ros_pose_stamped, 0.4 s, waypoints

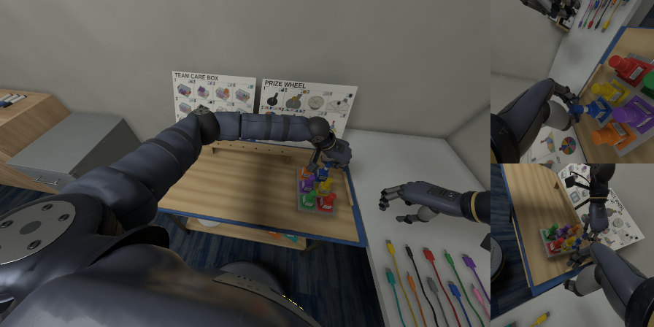R 431 -280 193, 0 -1 -100, 57 82 -1, 26, tips 15 26 124, 24 67 125, 6 68 125, -10 40 66, -22 39 59. L 591 -119 141, 40 0 -92, -6 100 -2, 15, tips 15 -31 124, 24 -61 126, 6 -61 125, -10 -43 56, -22 -42 51. Base. Head 23 53. Camera 119 29 630, 56 24 -79, 39 -92 0
right_pose: {position: {x: 0.4308, y: -0.2798, z: 0.1932}, orientation: {x: 0.300, y: 0.954, z: -0.003, w: 0.000}}
right_gripper: {position: 0.0258}
right_thumb: {thumb_x: 0.0146, thumb_y: 0.0265, thumb_z: 0.1242}
right_index: {index_x: 0.0238, index_y: 0.0669, index_z: 0.1250}
right_middle: {middle_x: 0.0059, middle_y: 0.0676, middle_z: 0.1252}
right_ring: {ring_x: -0.0099, ring_y: 0.0400, ring_z: 0.0658}
right_little: {little_x: -0.0216, little_y: 0.0393, little_z: 0.0594}
left_pose: {position: {x: 0.5911, y: -0.1194, z: 0.1405}, orientation: {x: -0.031, y: 0.979, z: -0.005, w: 0.203}}
left_gripper: {position: 0.0152}
left_thumb: {thumb_x: 0.0149, thumb_y: -0.0308, thumb_z: 0.1244}
left_index: {index_x: 0.0239, index_y: -0.0611, index_z: 0.1255}
left_middle: {middle_x: 0.0064, middle_y: -0.0610, middle_z: 0.1251}
left_ring: {ring_x: -0.0101, ring_y: -0.0431, ring_z: 0.0559}
left_little: {little_x: -0.0221, little_y: -0.0416, little_z: 0.0508}
base: {forward: 0.0000, left: 0.0000, turn_left: 0.000}
head: {pan: 0.400, tilt: 0.918}

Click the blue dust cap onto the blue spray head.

right_pose: {position: {x: 0.4308, y: -0.2786, z: 0.1927}, orientation: {x: 0.302, y: 0.953, z: -0.002, w: -0.001}}
right_gripper: {position: 0.0248}
right_thumb: {thumb_x: 0.0148, thumb_y: 0.0267, thumb_z: 0.1242}
right_index: {index_x: 0.0237, index_y: 0.0659, index_z: 0.1250}
right_middle: {middle_x: 0.0059, middle_y: 0.0675, middle_z: 0.1252}
right_ring: {ring_x: -0.0099, ring_y: 0.0399, ring_z: 0.0658}
right_little: {little_x: -0.0214, little_y: 0.0394, little_z: 0.0593}
left_pose: {position: {x: 0.5911, y: -0.1194, z: 0.1225}, orientation: {x: -0.027, y: 0.983, z: -0.006, w: 0.182}}
left_gripper: {position: 0.0004}
left_thumb: {thumb_x: 0.0159, thumb_y: -0.0409, thumb_z: 0.1215}
left_index: {index_x: 0.0224, index_y: -0.0534, index_z: 0.1227}
left_middle: {middle_x: 0.0062, middle_y: -0.0569, middle_z: 0.1236}
left_ring: {ring_x: -0.0106, ring_y: -0.0425, ring_z: 0.0557}
left_little: {little_x: -0.0217, little_y: -0.0416, little_z: 0.0507}
base: {forward: 0.0000, left: 0.0001, turn_left: 0.000}
head: {pan: 0.394, tilt: 0.918}
